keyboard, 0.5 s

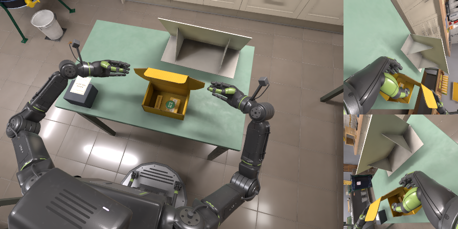R 140 706 373, -93 9 35, 31 70 64, 60, tips 15 9 125, 21 84 125, 4 85 125, -13 85 121, -27 87 109. L -241 709 477, 98 10 -15, -4 -70 -71, 60, tips 15 -9 124, 21 -85 125, 4 -84 125, -13 -85 121, -27 -87 109. Base. Camera 909, -4 94 34, 100 4 0

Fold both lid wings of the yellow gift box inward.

R> r1 L> x1
